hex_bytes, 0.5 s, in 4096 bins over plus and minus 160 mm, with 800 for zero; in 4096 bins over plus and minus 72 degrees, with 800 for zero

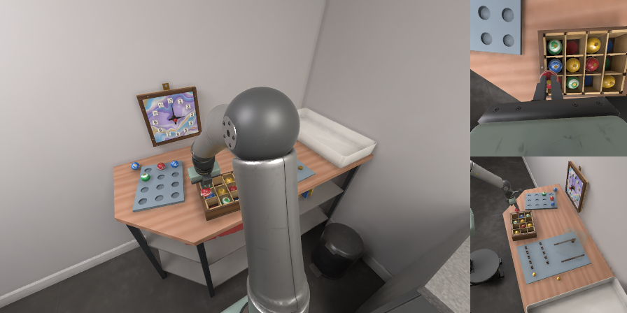R -124 560 517, -10 97 22, 91 0 41, 9. Camera 703, 0 62 78, 100 0 0

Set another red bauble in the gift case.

6908D585A7FA80881FEE2
